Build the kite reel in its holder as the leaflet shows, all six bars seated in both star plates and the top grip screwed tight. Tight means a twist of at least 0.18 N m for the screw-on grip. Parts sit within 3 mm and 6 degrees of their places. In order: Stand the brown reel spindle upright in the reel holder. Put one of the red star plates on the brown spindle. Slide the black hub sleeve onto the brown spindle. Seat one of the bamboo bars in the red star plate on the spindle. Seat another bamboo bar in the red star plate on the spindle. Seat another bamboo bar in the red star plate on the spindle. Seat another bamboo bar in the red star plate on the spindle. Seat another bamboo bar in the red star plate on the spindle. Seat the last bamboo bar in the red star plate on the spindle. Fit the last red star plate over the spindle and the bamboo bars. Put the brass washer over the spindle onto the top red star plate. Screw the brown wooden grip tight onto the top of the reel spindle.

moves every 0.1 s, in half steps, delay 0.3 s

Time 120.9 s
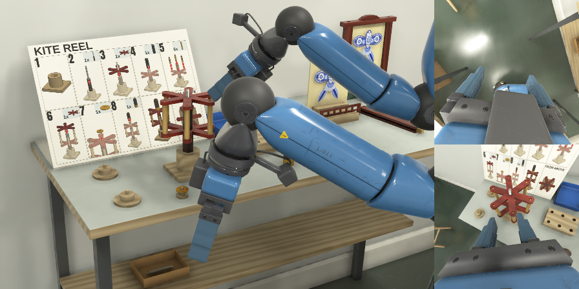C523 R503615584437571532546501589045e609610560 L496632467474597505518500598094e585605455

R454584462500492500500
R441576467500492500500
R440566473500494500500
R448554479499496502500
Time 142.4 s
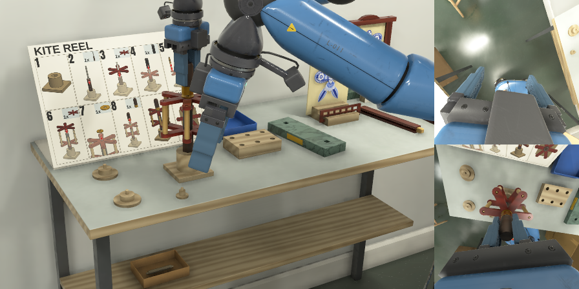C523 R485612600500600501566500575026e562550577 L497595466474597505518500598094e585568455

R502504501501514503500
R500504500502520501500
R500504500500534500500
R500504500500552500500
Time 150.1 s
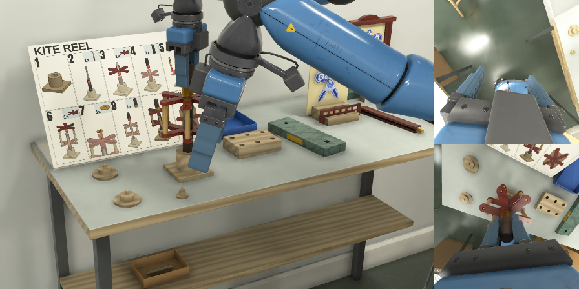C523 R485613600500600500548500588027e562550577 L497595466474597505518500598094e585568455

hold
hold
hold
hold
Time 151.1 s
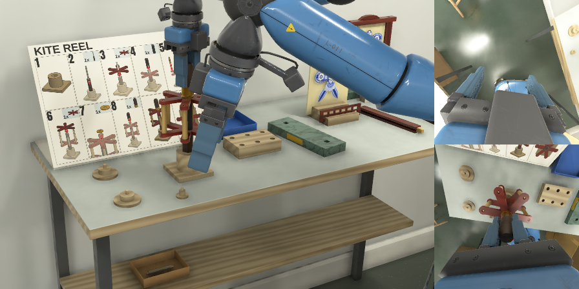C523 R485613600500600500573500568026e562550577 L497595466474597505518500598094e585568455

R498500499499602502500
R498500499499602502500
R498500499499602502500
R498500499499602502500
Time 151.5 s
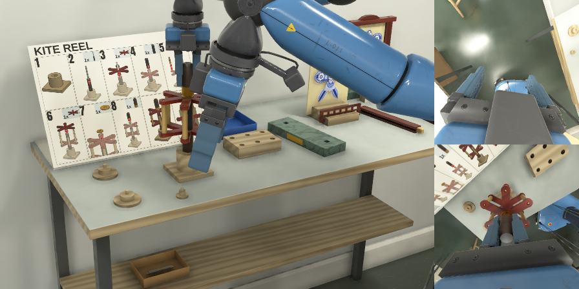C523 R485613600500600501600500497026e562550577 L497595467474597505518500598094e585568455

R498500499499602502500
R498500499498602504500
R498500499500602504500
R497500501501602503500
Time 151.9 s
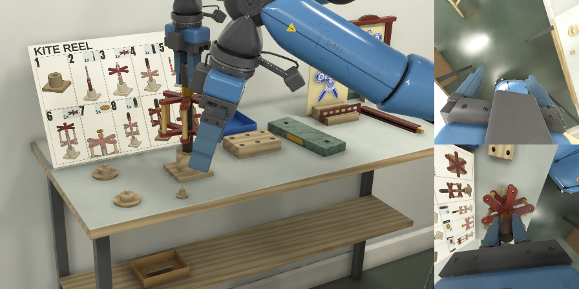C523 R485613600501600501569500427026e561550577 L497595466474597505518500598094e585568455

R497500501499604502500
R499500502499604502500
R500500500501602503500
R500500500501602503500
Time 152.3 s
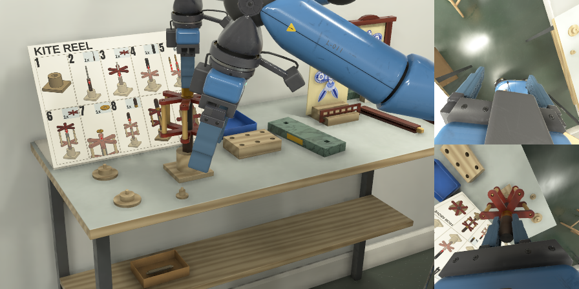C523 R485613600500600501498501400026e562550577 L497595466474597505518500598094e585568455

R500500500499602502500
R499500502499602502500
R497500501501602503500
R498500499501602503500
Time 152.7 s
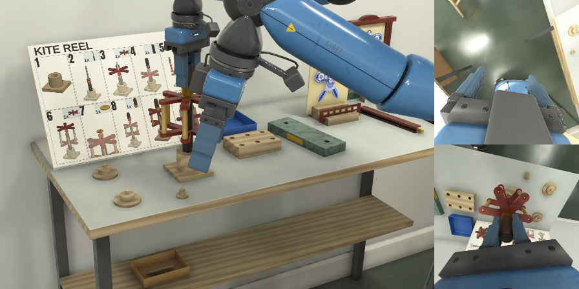C523 R485613600500600501427501431026e562550576 L497595466474597505518500598094e585568455

R500500500499602502500
R499500502499602502500
R499500502501602503500
R500500500501604503500
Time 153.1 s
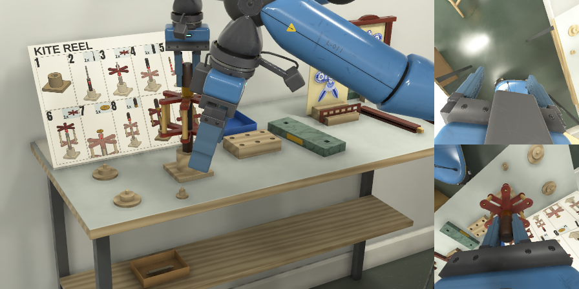C523 R485613600500600501400500502026e562550577 L497595466474597505518500598094e585568455

R500500500501604503500
R498500499501602503500
R497500501501602503500
R499500502501594503500
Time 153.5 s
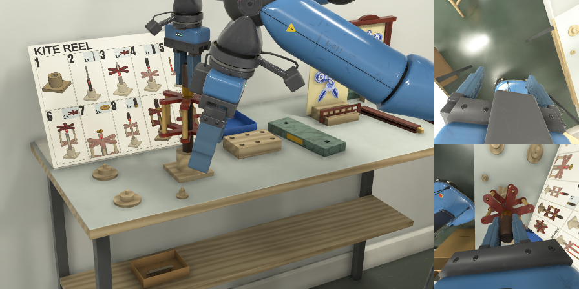C523 R485613600500600501431500572026e562550577 L497595466474597505518500598094e585568455

R499500502501558503500
R500500500501520503500
hold
hold
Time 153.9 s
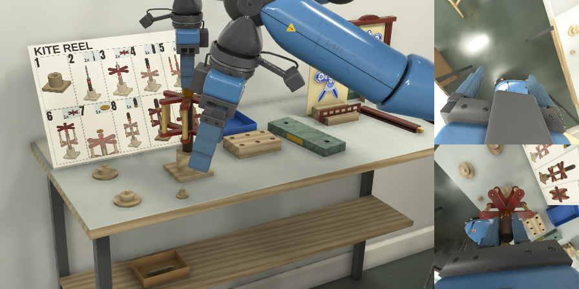C523 R485613600500600500500500600026e561550577 L497595466474597505518500598094e585568455

R500500500500500500515
R500500500500500500507
hold
hold
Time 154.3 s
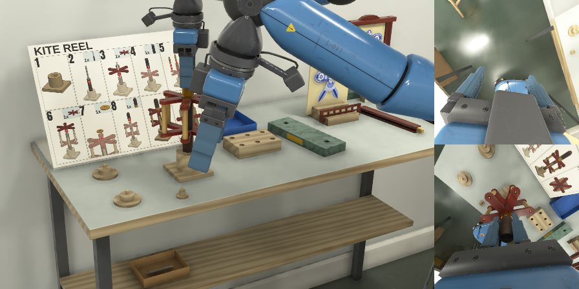C523 R485613600500600501509500600026e562550577 L497595466474597505518500598094e585568455

R500498500
hold
R500500500500494500503
R500500500500456500500
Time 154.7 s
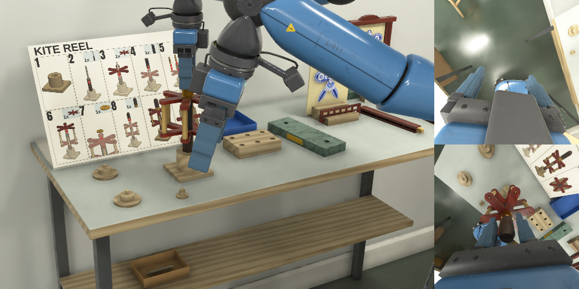C523 R485613600500600500509500600037e562550577 L497595466474597505518500598094e585568455

R500498500502418501500
R500498500502402501500
R503500499500398500500
R502500501501398498500
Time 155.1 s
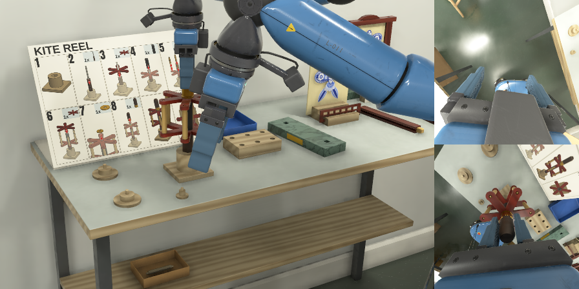C523 R485613600500600500494499600033e562550577 L497595466474597505518500598094e585568455

R500500500501398498500
R498500499500398500500
R500500500500398500500
R502498501501398498500
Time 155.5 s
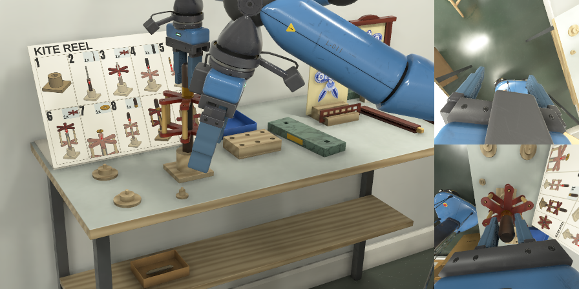C523 R485613600499600501427499568036e562551576 L497595466474597505518500598094e585568455

R502498501501398498500
R500500500500398500500
R500500500500398500500
R501498498501398498500
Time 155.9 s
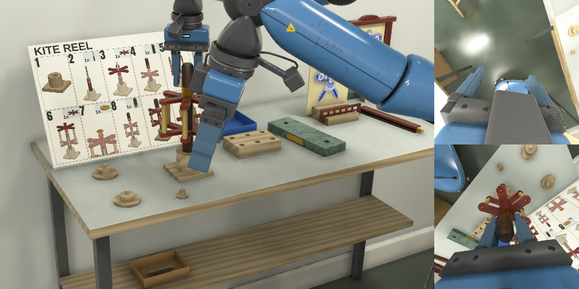C523 R485613600500600501400500497036e562550577 L497595466474597505518500598094e585568455

R501498498501398498500
R500500500500398500500
R500500500500398500500
R502500501500398500500
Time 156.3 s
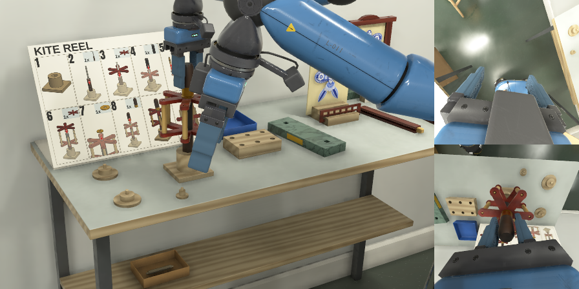C523 R485613600500600501432500427036e562550577 L497595466474597505518500598094e585568455

R500498500500398500500
R500498500503400499500
R500500500503398499500
R500500500500398500500
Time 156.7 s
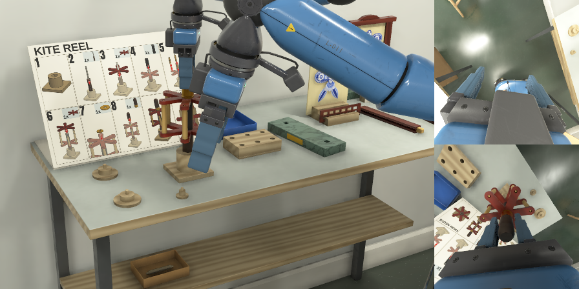C523 R485613600499600500503500400036e562550577 L497595466474597505518500598094e585568455

R500498500500398500500
R502498501500398500500
R503500499501398498500
R500500500503398499500
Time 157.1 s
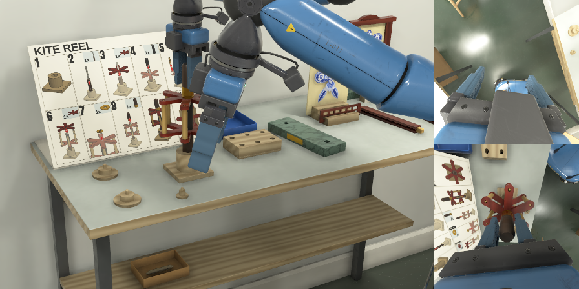C523 R485613600499600501572501431036e562550577 L497595466474597505518500598094e585568455

R500500500502398501500
R500500500500398500500
R500498500500398500497
R500498500500398500500
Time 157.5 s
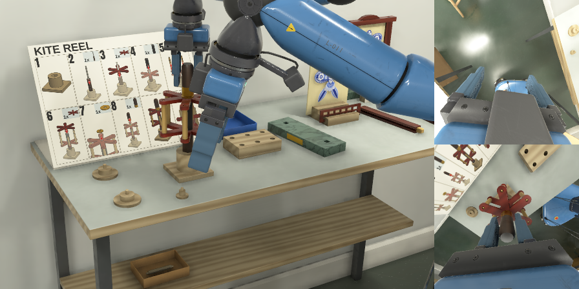C523 R485613600500600501600500502036e562550577 L497595466474597505518500598094e585568455

R503500499501406498485
R500500500500440500500
R500500500500476500500
hold
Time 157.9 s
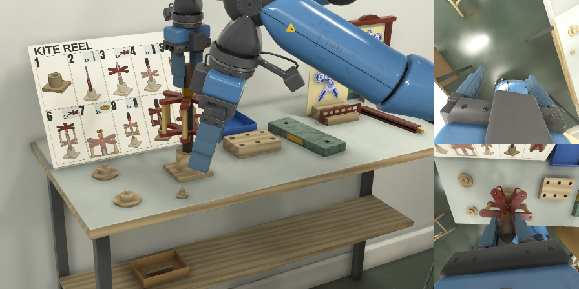C523 R485613600499600501569500572036e562550577 L497595466474597505518500598094e585568455

R500500500500500500493
R500500500500502500504
hold
hold
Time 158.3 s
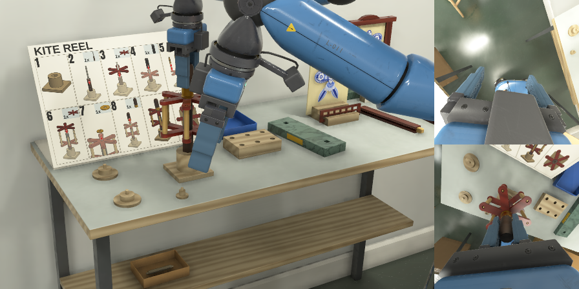C523 R485613600500600501547500588026e562550577 L497595466474597505518500598094e585568455

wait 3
R500500500500542500500
R500500500500586500500
R500500500499602502500
R500500500499602502500
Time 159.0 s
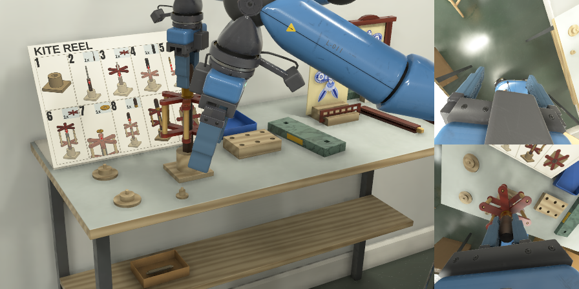C523 R485613600500600501548500588026e562550577 L497595466474597505518500598094e585568455

R500500500499602502500
R498500499499602502500
R498500499499602502500
R498500499499602502500
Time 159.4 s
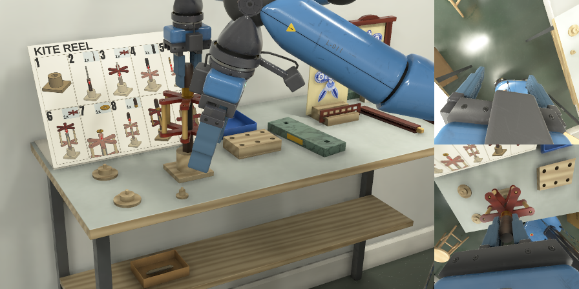C523 R485613600500600501594500535026e562550577 L497595466474597505518500598094e585568455

R498500499499602502500
R498500499499602502500
R498500499501602503500
R498500499500604504500
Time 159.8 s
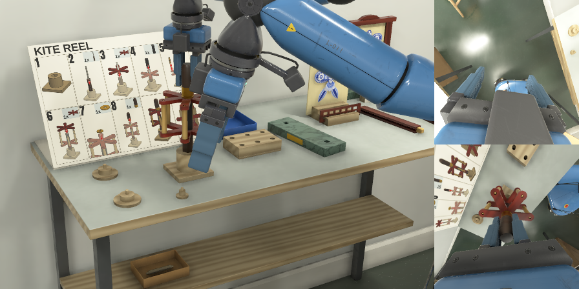C523 R485613600500600501591500459026e562550577 L497595466474597505518500598094e585568455

R499500502500604504500
R499500502499602502500
R499500502499602502500
R498500499501602503500
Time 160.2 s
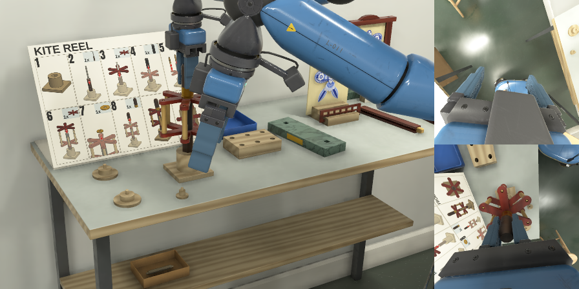C523 R485613599500600501535501407026e562550576 L497595466474597505518500598094e585568455

R498500499501602503500
R500500500499602502500
R499500502499602502500
R500500500499602502500
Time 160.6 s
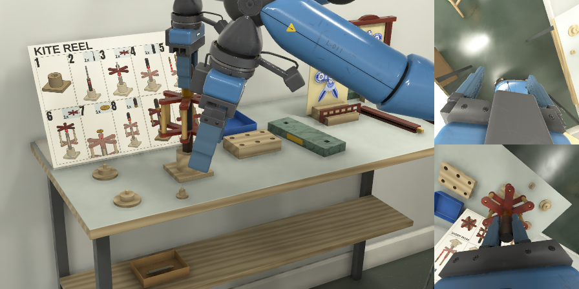C523 R485614600500600501459501409026e562550577 L497595466474597505518500598094e585568455

R500500500499602502500
R498500499499602502500
R498500499499604502500
R498500499501604503500
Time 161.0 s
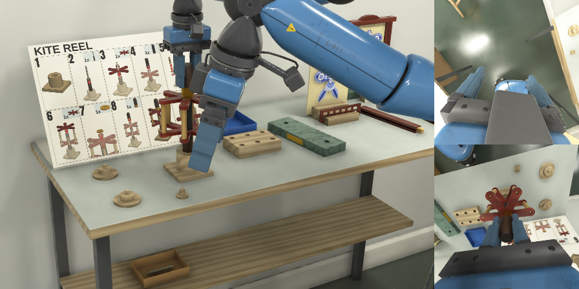C523 R485614600500600501407500464026e562550577 L497595466474597505518500598094e585568455

R500500500501602503500
R499500502499602502500
R499500502499602502500
R498500499501602503500
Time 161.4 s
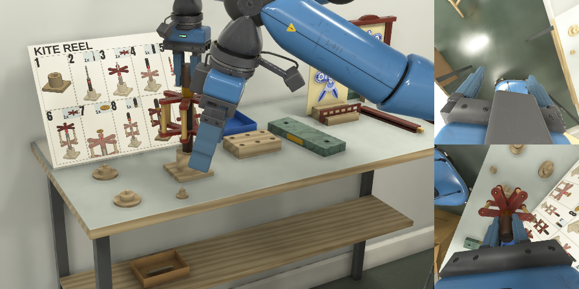C523 R485614600500600501409500540026e561550577 L497595466474597505518500598094e585568455

R498500499501602503500
R500500500501596503500
R499500502501560503500
R499500502501520503500
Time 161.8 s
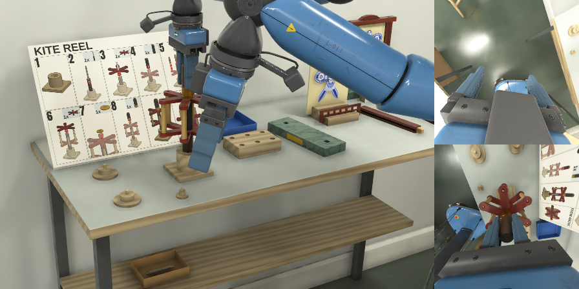C523 R485614600501600501464500593026e561550577 L497595466474597505518500598094e585568455

hold
hold
R500500500502500501515
R500500500502500501507
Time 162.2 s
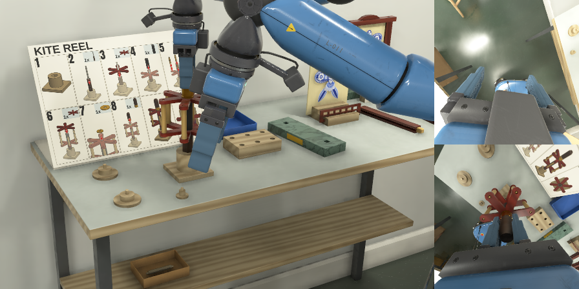C523 R485614600500600500509500600026e562550577 L497595466474597505518500598094e585568455

hold
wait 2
R500500500
R500500500500476500503
R500500500500434500500
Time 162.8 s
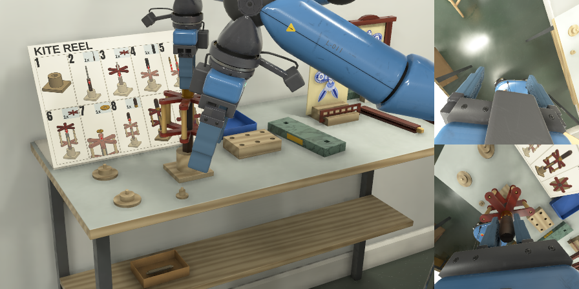C523 R485614600500600501509499600033e562550577 L497595466474597505518500598094e585568455

R500498500500408500500
R500498500500400500500
R500500500500398500500
R500500500500398500500
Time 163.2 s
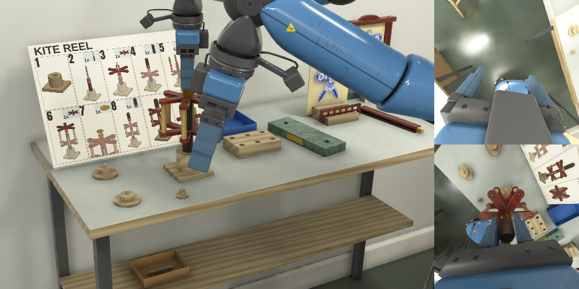C523 R485614600500600501485499599036e562550577 L497595466474597505518500598094e585568455

R501498498501398498500
R503498499501398498500
R500500500500398500500
R500500500500398500500
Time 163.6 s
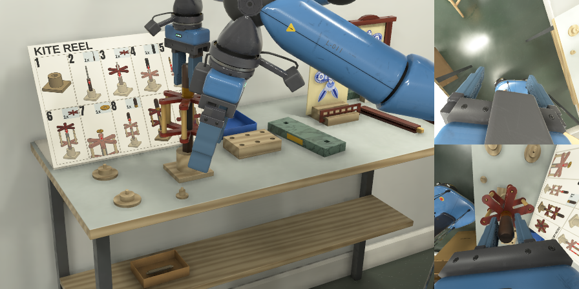C523 R485614600499600500420499561036e562550577 L497595466474597505518500598094e585568455

R500500500500398500500
R502500501500398500500
R502498501502398501500
R500498500503398499500
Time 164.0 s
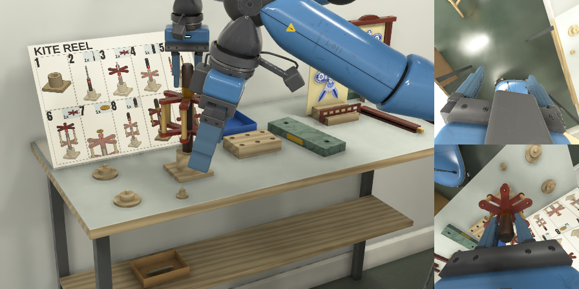C523 R485614600500600500401500487036e562550577 L497595466474597505518500598094e585568455

R501500498501398498500
R500500500501398498500
R500500500500400500500
R500498500500398500500
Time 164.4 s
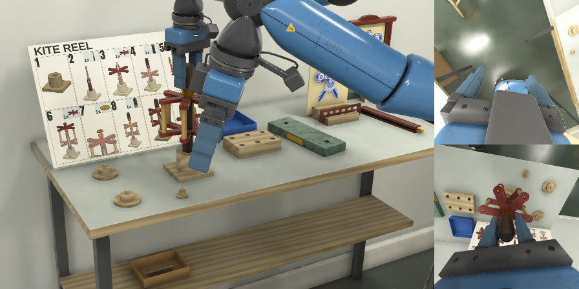C523 R485614600499600501439500421036e562551576 L497595466474597505518500598094e585568455

R502498501501398498500
R500500500501398498500
R500500500500398500500
R500498500500398500500
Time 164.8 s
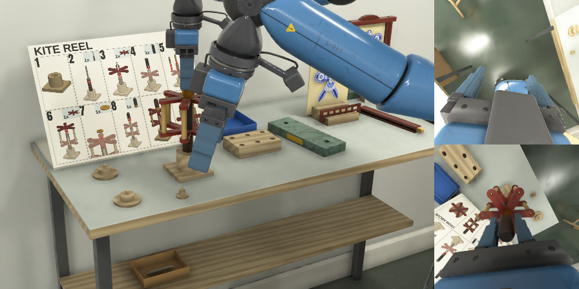C523 R485614600499600500512501401036e562550577 L497595466474597505518500598094e585568455

R500498500502398501500
R500500500502398501500
R503500499500398500500
R503500499501398498500
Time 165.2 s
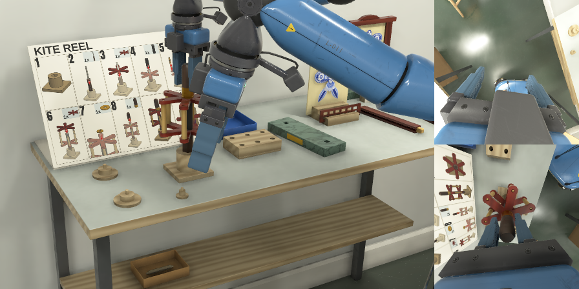C523 R485614600500600500579500438036e562550577 L497595466474597505518500598094e585568455

R500500500501398498500
R500498500500398500500
R500498500500398500497
R500500500500398500507
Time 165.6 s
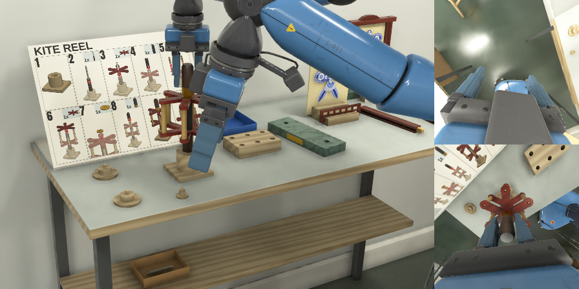C523 R485614600500600501599500512036e562550577 L497595466474597505518500598094e585568455

R500500500500422500490
R500498500502462501500
R500498500502488501488
hold
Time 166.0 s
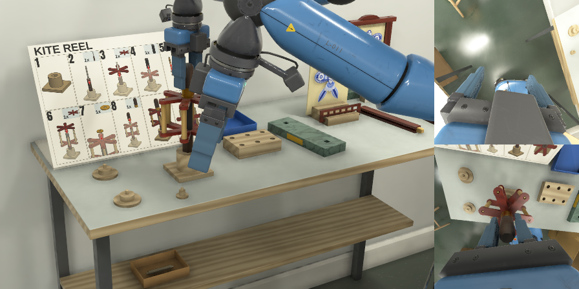C523 R485614600500600500562500578036e562550577 L497595466474597505518500598094e585568455

hold
hold
hold
R500500500500500500493
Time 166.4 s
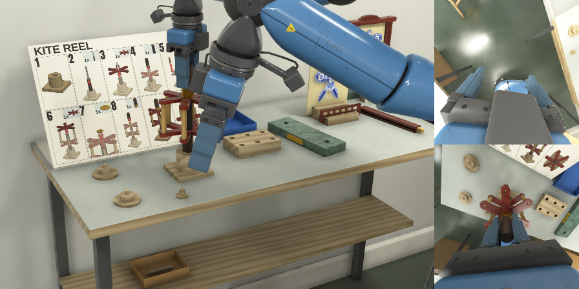C523 R485614600499600501547499588027e562550576 L497595466474597505518500598094e585568455

R500500500500500500504
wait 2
R501500498500544500500
R501500498498588499500
R500500500497602501500
R501500498497602501500
R501500498499602502500
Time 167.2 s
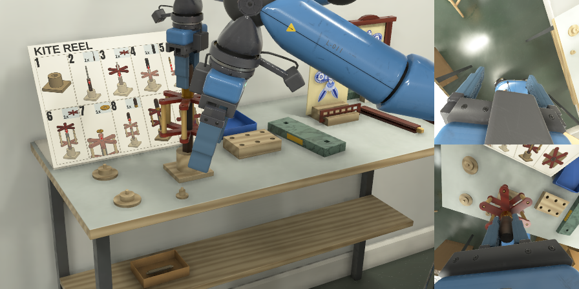C523 R485614600499600501559499581026e562550576 L497595466474597505518500598094e585568455

R501500498499602502500
R498500499497602501500
R498500499499602502500
R498500499498602504500
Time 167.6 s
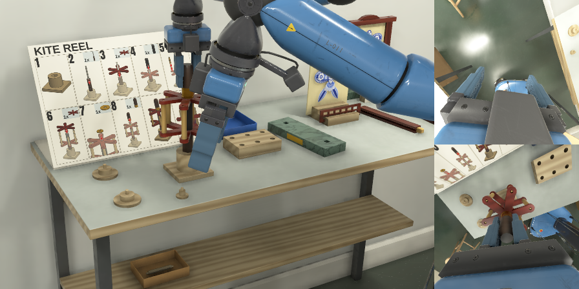C523 R485614600500600501599500516026e562550576 L497595467474597505518500598094e585568455

R498500499498602504500
R498500499499602502500
R498500499499602502500
R498500499501604503500
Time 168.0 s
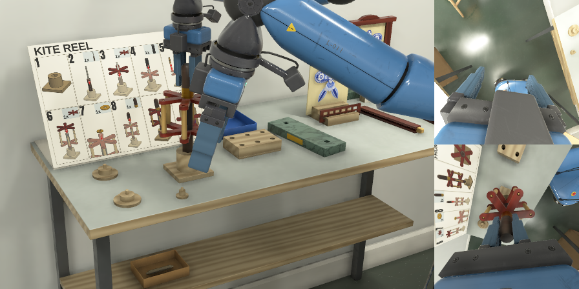C523 R485614600500600501582500442026e562550577 L497595466474597505518500598094e585568455

R497500501501604503500
R497500501500602504500
R497500501500602504500
R499500502499602502500
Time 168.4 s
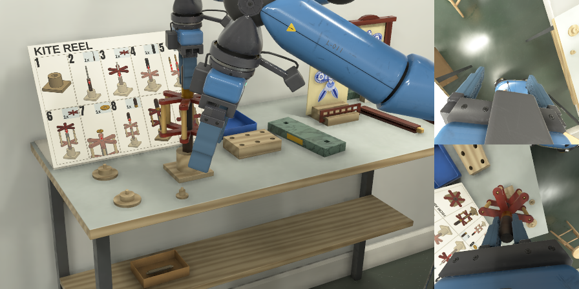C523 R485614600501600501517501401026e561550577 L497595466474597505518500598094e585568455

R499500502499602502500
R500500500499602502500
R500500500499602502500
R498500499499602502500
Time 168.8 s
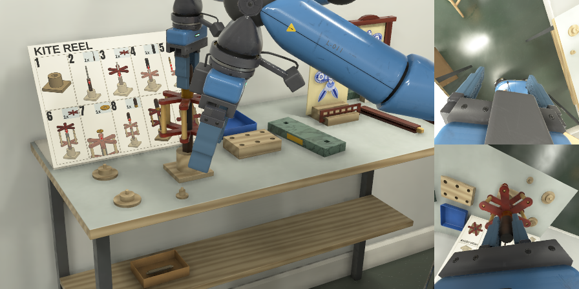C523 R485614600500600501442501418026e562550577 L497595466474597505518500598094e585568455

R498500499499604502500
R500500500501604503500
R500500500501602503500
R500500500499602502500
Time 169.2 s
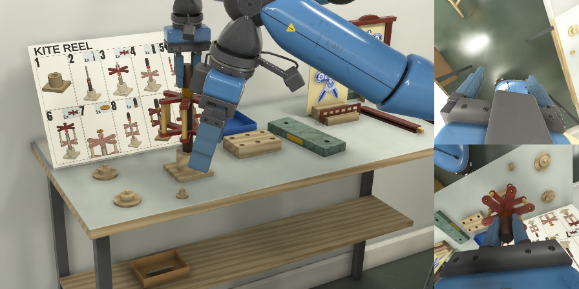C523 R485614600500600501402500483026e561550577 L497595466474597505518500598094e585568455

R497500501499602502500
R498500499501602503500
R500500500501602503500
R499500502500602504500
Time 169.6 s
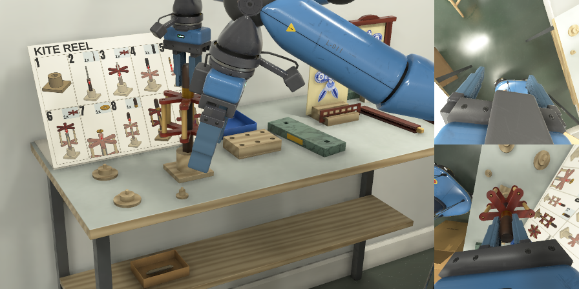C523 R485614600500600501418500558026e561550577 L497595466474597505518500598094e585568455

R499500502501596503500
R500500500501560503500
hold
hold
